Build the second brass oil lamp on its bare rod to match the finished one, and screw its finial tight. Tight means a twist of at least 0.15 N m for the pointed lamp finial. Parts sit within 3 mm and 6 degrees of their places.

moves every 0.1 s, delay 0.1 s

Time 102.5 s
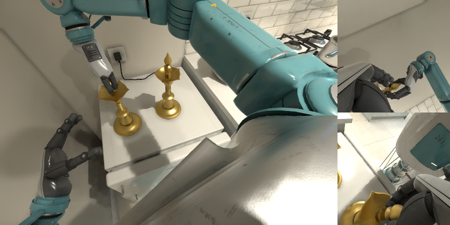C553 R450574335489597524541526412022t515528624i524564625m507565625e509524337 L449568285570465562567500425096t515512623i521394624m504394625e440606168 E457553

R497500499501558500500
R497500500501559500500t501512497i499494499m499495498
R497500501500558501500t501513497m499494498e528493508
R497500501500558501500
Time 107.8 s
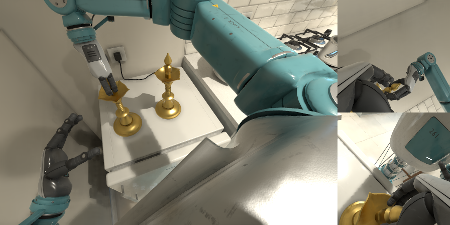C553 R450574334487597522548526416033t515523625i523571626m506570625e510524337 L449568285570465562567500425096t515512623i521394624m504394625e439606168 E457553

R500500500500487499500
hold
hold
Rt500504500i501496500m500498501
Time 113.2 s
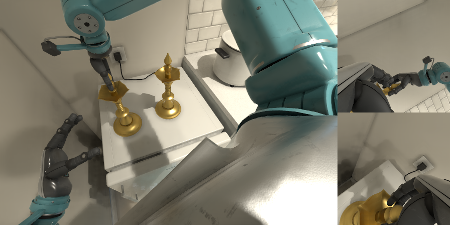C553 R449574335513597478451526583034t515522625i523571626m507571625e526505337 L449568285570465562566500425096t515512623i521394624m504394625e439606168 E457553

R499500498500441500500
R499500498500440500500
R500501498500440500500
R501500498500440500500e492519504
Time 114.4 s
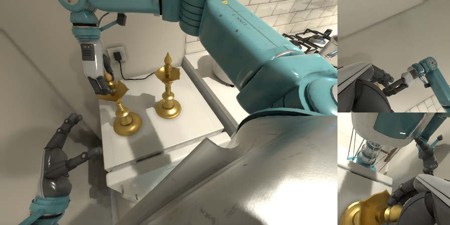C553 R450574334499597526502526403034t515522625i523571625m507571625e515524339 L449567285570465562566500425096t515512623i521394624m504394625e440606168 E457553

R503500502501444500500
R501501501500465499500
R500500501501487499500
R500500501501498500500
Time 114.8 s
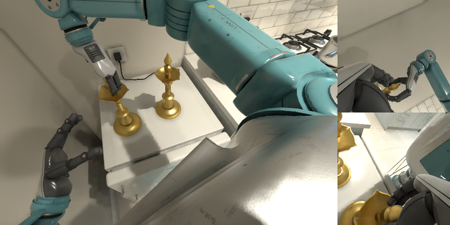C553 R450574334482597518566525430034t515522625i523571625m507571625e508524336 L449568285570465562567500425096t515512623i521394624m504394625e439606168 E457553

hold
Rt500504499i500498500m500497500
Rt500507499i500496500m500495500
Rt500506500m500495500
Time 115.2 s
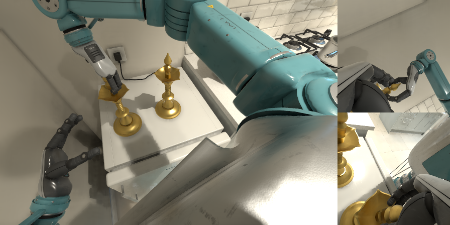C553 R450574335482597519568526431033t515523625i523571625m507570625e508524336 L449568285570465562567500425096t515512623i521394624m504394625e439606168 E457553

Ri500496500m500495500
Rt500498500i500496500m500499500
hold
Rt500502499i500501500m500498499
Rt501508499i500499500m500496499
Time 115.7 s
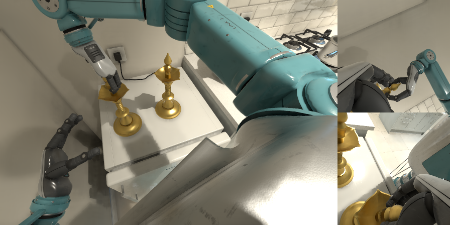C553 R450574335482597519568526431024t515527624i524566625m507566625e508524336 L449568285570465562567500425096t515512623i521394624m504394625e439606168 E457553

Rt501512498i500497499m500494498
R500500500
R500500500500502500500i499496499
R500500499500513500500m499494498e503497501
R499500499500527500500
R499500499500542500500
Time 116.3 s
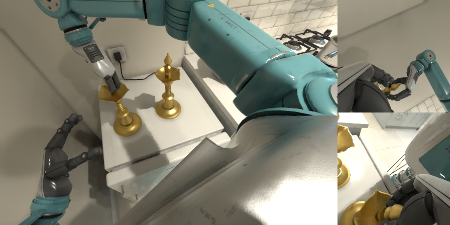C553 R450574335485597521558526423022t515528624i524565625m506565625e508524336 L449568285570465562567500425096t515512623i521394624m504394625e439606168 E457553

R498500499500553501500t501510497e519498509
R498500499500558501500
R497500500500558500500t501512497i500495499m500494498
R497500501500558500500t501513497m500493498e526495508
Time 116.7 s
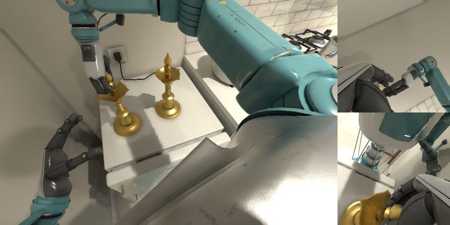C553 R449574335503597526488526404022t515528624i523566625m506565625e515523339 L449568285570465562566500425096t515512623i521394624m504394625e439606168 E457553

R498500501501558501500
R498500501500559501500e526487504
R498500502500559500500
R499500502500558500500
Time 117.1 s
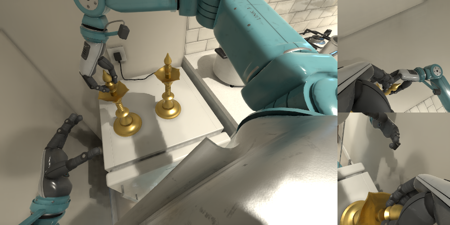C553 R449574335522596515420526446021t515529624i524565625m506564625e526520341 L449568285570465562566500425096t515512623i521394624m504394625e439606168 E457553

R499500502500558501500e512480497
R500500503500559501500
R500500503500559500500
R500500502500559500500e491479491
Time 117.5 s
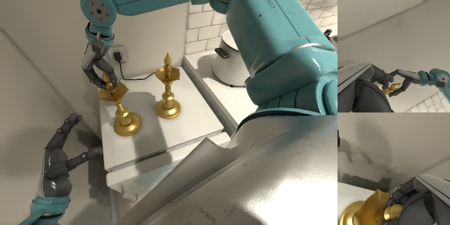C553 R449574335525597493407526525021t515529624i524565625m506564625e531512340 L449568285570465562566500425096t515512623i521394624m504394625e439606168 E457553

R501500502500559500500
R502500502500559500500e480484489
R502500502500559500500i498494498
R502500502500559500500e475488487
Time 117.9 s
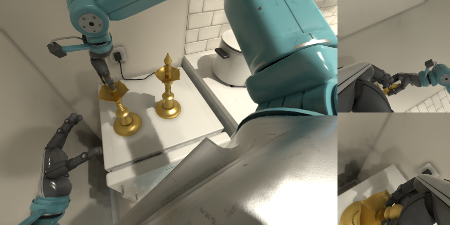C553 R449574335511597477458526587021t515529624i524565625m506564625e526504337 L449568285570465562567500425096t515512623i521394624m504394625e439606168 E457553

R502500501500558500500
R503500500500558500500e473495487
R503500500500559500500
R503500499499559500500e475501489
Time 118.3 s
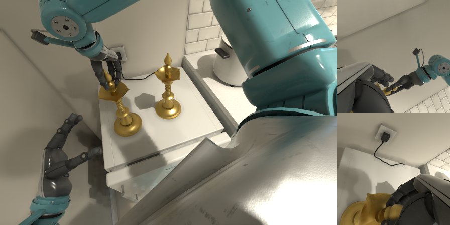C553 R450574335489597477538525589021t515529624i524565625m506564625e516501332 L449568285570465562567500425096t515512623i521394624m504394625e439606168 E457553

R502500499499555500500
R501500499500534500500
R501500500500513500500
hold
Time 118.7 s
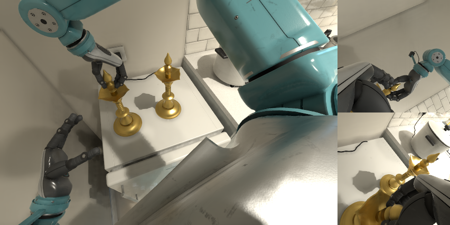C553 R450574335478597488583525549021t514529624i523565625m506564625e508502328 L449568285570465562567500425096t515512623i521394624m504394625e439606168 E457553

hold
Rt501510497i499496499m500496498
R500500501500498500500t500503499i500499499m500499499
R500500501500493500500t500499500i500501500m500501500
R500500501499487500500t500499500i500501500m500501500
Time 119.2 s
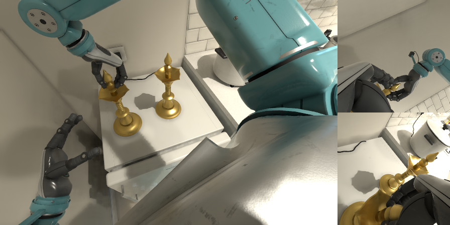C553 R450575335479597487583525550023t514527624i524565625m506565625e508502328 L449568285570465562567500425096t515512623i521394624m504394625e439606168 E457553

R499500501499471501500t500498500i500502500m500502500
R499500502500454501500t500498500i500503500m500503500e517496507
R498500501500446500500t500497500i500504500m500504500
R498500500500445500500t500497500i500502500
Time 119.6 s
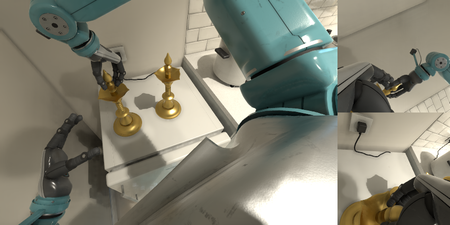C553 R450575335487597478549526584028t515524624i524568625m506567625e512501330 L449568285570465562566500425096t515512623i521394624m504394625e439606168 E457553

R497500500500445500500m500503500e525502511
R498500500500445500500t500499500
R498500499500445500500i500501500
R498500499499445500500e523511511
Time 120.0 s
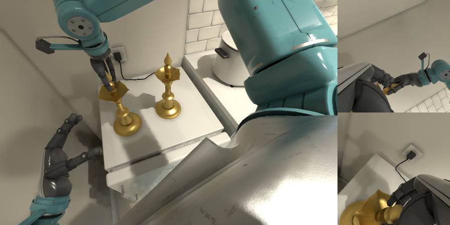C553 R449575335507597476473525593033t515522624i524570625m506571625e522502334 L449568285570465562566500425096t515512623i521394624m504394625e439606168 E457553

R498500499499445500500
R498500498500445500500
R499500498500445500500e510516508
R500500498500445500500
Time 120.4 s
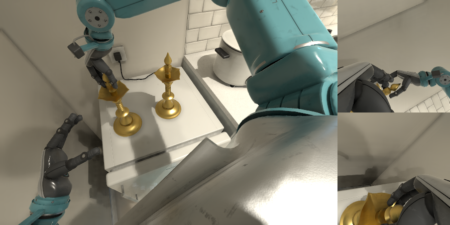C553 R449574335523597488414526544034t515522624i524571625m506571625e530508339 L449568285570465562567500425096t515512623i521394624m504394625e439606168 E457553

R500500498500444500500i500500501
R501501498500444500500
R501500498500445500500e488517502
R501500498500445500500
